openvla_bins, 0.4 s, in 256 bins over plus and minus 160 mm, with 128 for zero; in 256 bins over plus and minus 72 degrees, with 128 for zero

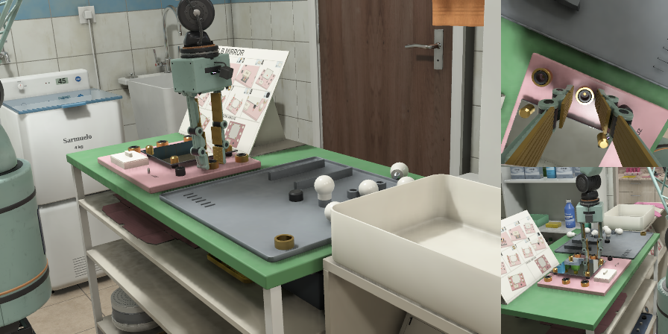R -96 -26 1507, 9 96 25, -67 24 -70, 44. Base. Camera 430, -7 -96 -27

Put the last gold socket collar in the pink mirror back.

127 115 122 128 128 128 67 128 128 128
